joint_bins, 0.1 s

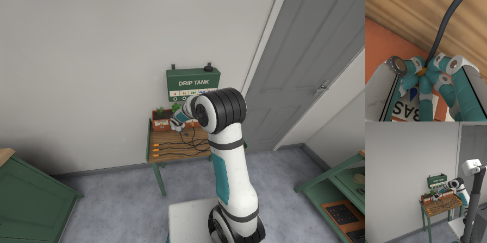R joints -15 27 110 -34 14 -23, 674 127 60, 53 -1 -85, 31 93 19, 6, tips 0 -17 150, 15 -4 148, 6 3 148, -6 7 144, -17 -6 143. Torso joints 580. Base. Camera 19 176 732, 72 -10 -68, -14 -99 0

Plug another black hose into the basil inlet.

128 127 129 127 128 129 0 128 129 127 127 128 127 127 127 127 129 128 127 128 128 127 128 128 128 128
